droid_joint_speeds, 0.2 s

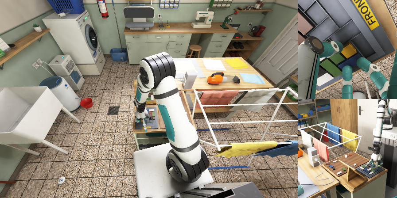R joints -16 38 121 0 20 -60, 472 120 48, 0 0 -100, 23 97 0, 34, tips 0 -25 147, 110 -36 132, 14 20 147, -15 20 147, -112 -36 130. Torso joints 804. Base. Camera 17 170 885, 61 -15 -78, -24 -97 0

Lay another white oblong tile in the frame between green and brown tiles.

[0.39, -0.21, 0.17, 0.01, 0.05, 0.29, 0.78, 0.000, 0.000, 0.000, 0.000, 0.000, 0.000, 0.000, 0.000, 0.000, 0.003, -0.005, -0.002, 0.000, 0.000, 0.000, 0.000, 0.000, 0.000, 0.00]
